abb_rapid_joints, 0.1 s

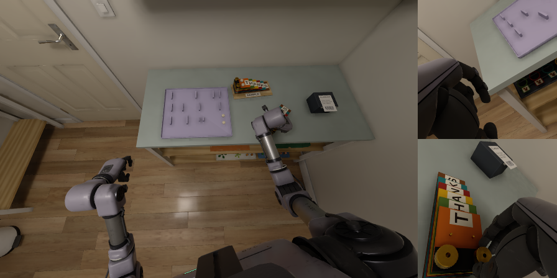R joints 7 16 96 -21 -101 83, 428 -473 78, 0 0 -100, 0 -100 0, 20, tips 15 29 125, 22 65 126, 5 64 125, -12 43 55, -28 41 51. L joints -7 17 133 17 -87 4, 410 299 147, 0 0 -100, -99 15 0, 15, tips 15 -25 109, 23 -67 109, 5 -43 74, -11 -40 66, -27 -38 59. Torso joints 557. Base. Head -17 69. Camera 213 -16 784, 35 -11 -93, -29 -96 0
T_ROB_R: MoveAbsJ [7.3,16.1,95.6,-21.5,-101.0,83.3], vmax, fine, tool0;
T_ROB_R: g_MoveTo 20.5;
T_ROB_R: Set_thumb [15.0,28.8,125.2];
T_ROB_R: Set_index [22.0,64.9,125.6];
T_ROB_R: Set_middle [5.0,63.6,124.6];
T_ROB_R: Set_ring [-11.7,42.5,55.5];
T_ROB_R: Set_little [-27.8,40.6,51.0];
T_ROB_L: MoveAbsJ [-7.1,17.0,133.2,17.4,-87.3,4.4], vmax, fine, tool0;
T_ROB_L: g_MoveTo 15.1;
T_ROB_L: Set_thumb [15.2,-25.2,108.6];
T_ROB_L: Set_index [22.8,-67.3,109.3];
T_ROB_L: Set_middle [5.0,-43.3,73.9];
T_ROB_L: Set_ring [-11.3,-40.1,65.8];
T_ROB_L: Set_little [-27.1,-37.7,59.2];
Set_torso [557.3];
Set_base [0.0,0.0,0.0];
Set_head [-17.1,68.8];

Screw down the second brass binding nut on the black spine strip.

T_ROB_R: MoveAbsJ [6.7,16.7,97.1,-20.8,-100.4,81.2], vmax, fine, tool0;
T_ROB_R: g_MoveTo 22.0;
T_ROB_R: Set_thumb [15.0,28.9,124.2];
T_ROB_R: Set_index [22.1,66.9,125.6];
T_ROB_R: Set_middle [5.0,65.3,124.0];
T_ROB_R: Set_ring [-11.6,42.6,55.4];
T_ROB_R: Set_little [-27.6,40.7,51.0];
T_ROB_L: MoveAbsJ [-7.0,16.9,133.2,17.3,-87.4,4.3], vmax, fine, tool0;
T_ROB_L: g_MoveTo 15.2;
T_ROB_L: Set_thumb [15.1,-25.3,108.6];
T_ROB_L: Set_index [23.3,-67.3,109.3];
T_ROB_L: Set_middle [5.0,-43.3,74.1];
T_ROB_L: Set_ring [-11.4,-40.0,65.6];
T_ROB_L: Set_little [-27.3,-37.4,59.1];
Set_base [0.2,0.2,0.0];
Set_head [-17.0,68.8];
